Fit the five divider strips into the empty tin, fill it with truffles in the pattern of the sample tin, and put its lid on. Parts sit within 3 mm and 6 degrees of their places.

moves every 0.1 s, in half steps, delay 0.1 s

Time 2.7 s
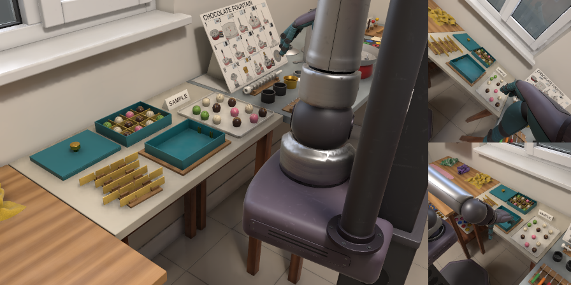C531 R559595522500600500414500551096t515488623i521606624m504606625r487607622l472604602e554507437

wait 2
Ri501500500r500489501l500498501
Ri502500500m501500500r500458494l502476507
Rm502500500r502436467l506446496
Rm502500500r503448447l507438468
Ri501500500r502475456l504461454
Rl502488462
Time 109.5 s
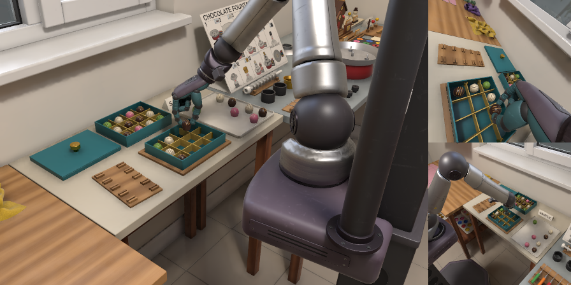C531 R480645519500600495400500497009t515530625i515565626m507544566r490541560l478541554e546527484

R490564473
R498554491t502508499r500501499
R500534497500500500500
R502516499
hold
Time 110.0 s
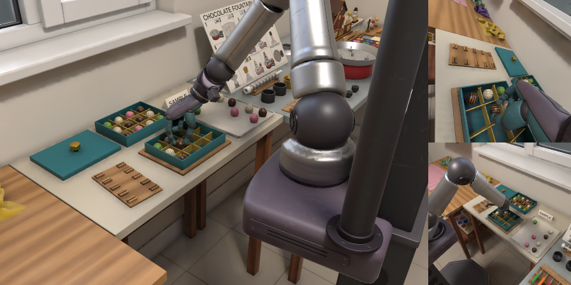C531 R477656511500600495400500492009t516530625i515565626m507544566r490542559l478541554e545533490

hold
hold
R502500499t501506498i500494498
Rt500502500i500498500
Rt500499500i500501500
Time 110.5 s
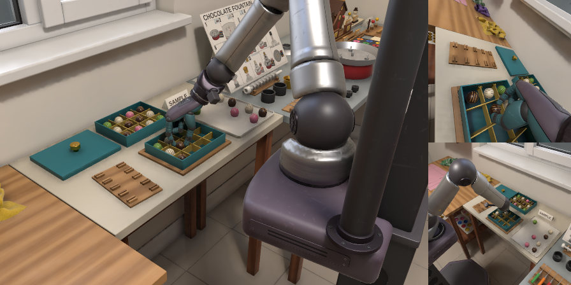C531 R477657511500600495400500492009t516530625i515565626m507544566r490542559l478541554e545533491

R502498499t500497500i500503500
R502494499t500496500i500504500
R502488499
R502472499
R505454504t500498500i500503500
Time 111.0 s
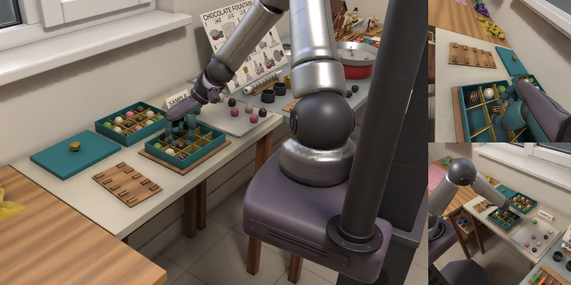C531 R477656511500600495400500492015t516527625i515569626m507544566r490542559l478541554e545533491

R522450529499506498500i500499499m500500503r500500502l500500502e496466465
R542454556496512498500t500500499i500497499m500500505r500499505l500500503
R564474585496518498500t500501499m500500506
R574488599494522499500m500500505r500498503
R582500606494522499500i500498500m500500502r500500502l500500502
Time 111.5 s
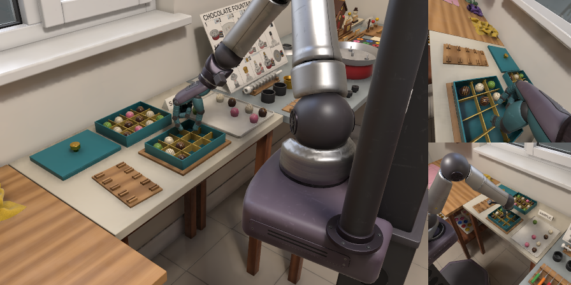C531 R483648521501600493400500499014t516526625i515568625m507543571r490541564l478540557e546528486

R582504609493524498500m499500502r500500502
R583506608493524498500t500501500
R583506608495524496500t499501500l501499501
R582504606495522496500
R580504607495522496500
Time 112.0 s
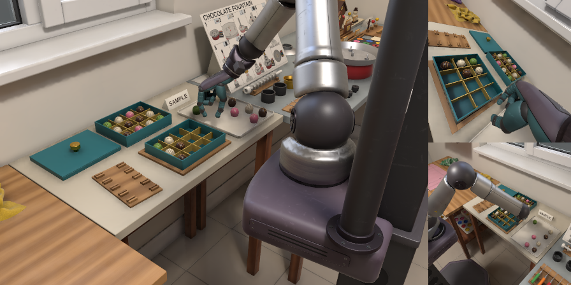C531 R500649543500599488401502515012t515527624i515566625m506543574r490540566l478540559e551533491

R580504607495522496500l500499501
R577504602496522498500e510548537
R566504585496518498500e507542532
R551502564497514500500e505534524
R530500537
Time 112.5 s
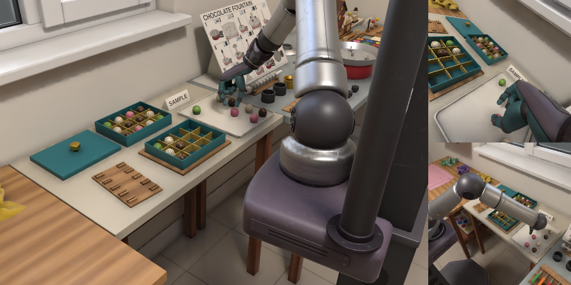C531 R516650564500599484405505530012t515528624i515566625m506543574r490540566l478539560e554542499

R514500515500504500500
hold
hold
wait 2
R500512497t500498500i499502500
R500526497
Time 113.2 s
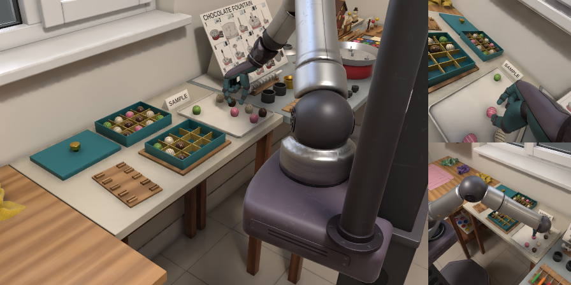C531 R518650567500599483405505532012t515528624i515566625m506543574r490540566l478539560e554545501

R500538497i500501500
R502536499
R502524499
R500512497500502500500
hold
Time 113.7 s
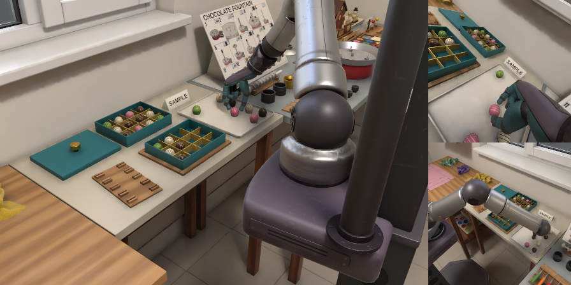C531 R518657567500599483405505532015t515526624i515568625m506543574r490540566l478539560e555549503

hold
hold
Rt500506500i500495500
hold
Ri500495500
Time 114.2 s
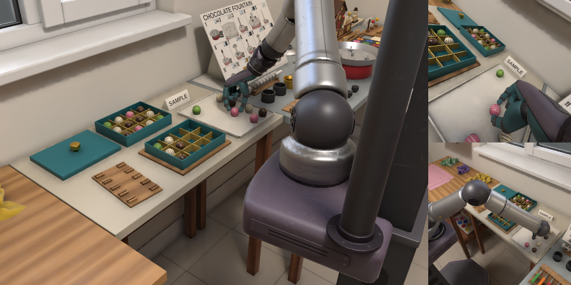C531 R518657567500599483406505533012t515528625i515566626m506543574r490540566l478539560e555549503

Rt501502499i500497499
Rt501506498i501494498m500500498r500500498l501501498
Rm500500497r500500497
Rt500507499i500494499l501500497
Ri500494499m500500497r500500497l500500498
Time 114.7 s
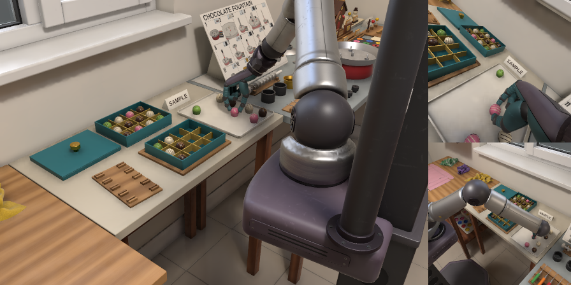C531 R518657567500599483406505533010t515529624i516564625m506543572r490540564l479540558e555549503

R500496497m500500497r500500497l500500498
R502494499m500500497l500500498
R502490499
R502482499m500500497r500501498l500501498
R500474497
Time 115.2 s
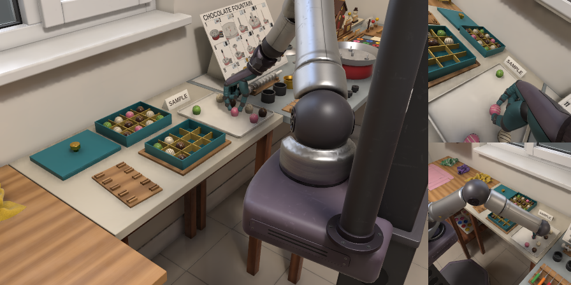C531 R518656567500599483406505533009t515530625i515564626m506544568r490540561l479539555e555549503

R499456496
R496442488500498500500
R480436460500492500500
R462446426500484500500
R445464394500478500500
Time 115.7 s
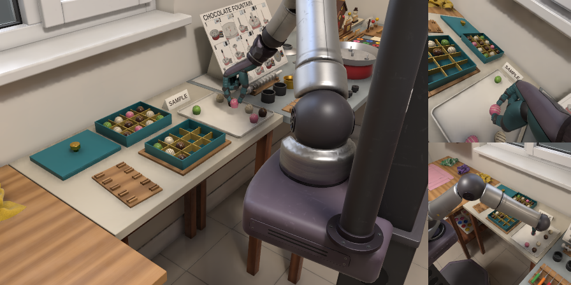C531 R517647564500599483405505531009t515530625i515564626m506544566r490541559l478540554e554543499

R438482377500474500500
R433494368500474500500
R432500366500472500500
R431500364500472500500
R431500364500472500500
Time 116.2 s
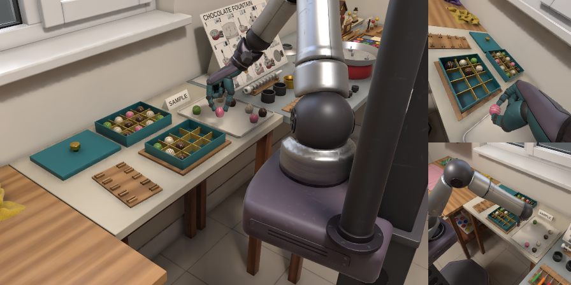C531 R503644539503599484401505513009t515530625i515564626m506544566r490541559l478540554e551531489

R432500363500472500500e473466460
R434502365500474500500
R436510371500474500500
R442522383498476501500
R459544418
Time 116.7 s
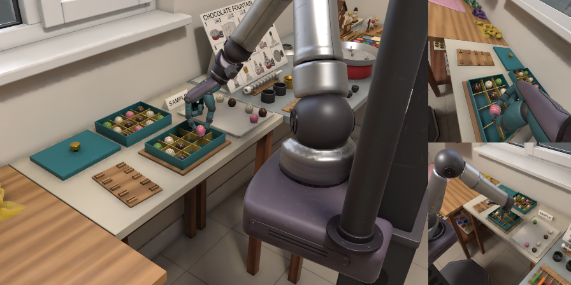C531 R489645512506599485400506494009t515530625i515564626m506544566r490541559l478540554e546524481

R479562456
R494562485500498500500
R499548496
hold
R502510499
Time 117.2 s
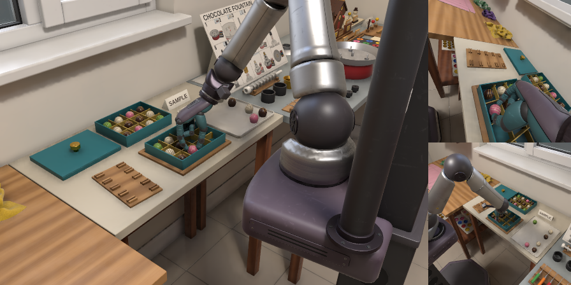C531 R485656504507599485401505488009t515530625i515564626m506544566r490541559l478540554e544529487

hold
hold
hold
R502500499t500505499i501495499
Rt500502500i500498500
Rt500499500i500501500
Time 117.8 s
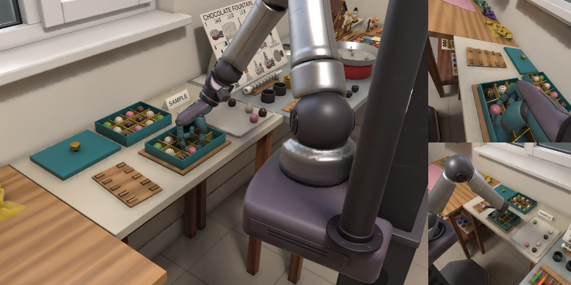C531 R485657504507599485401505489009t515530625i515564626m506544566r490541559l478540554e544530488

R502498499t500497500i500503500
R502494499
R502488499
R502472499
R505454504
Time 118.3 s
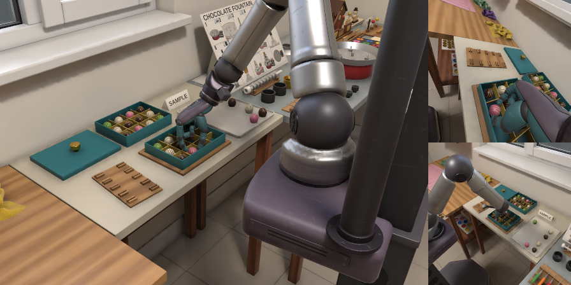C531 R485656505507599485401505489014t514527625i515567626m506544566r490541559l478540554e544530488

R526448525504506502500m500500502r500500502l500500502
R551456552507514502500t501501500i500499500m500501504r500499505l501498503
R575474576510522503500m500500504l501498503
R587488590511524504500m500501504r500499504l501499503
R594500595511526504500m500500502e548506507
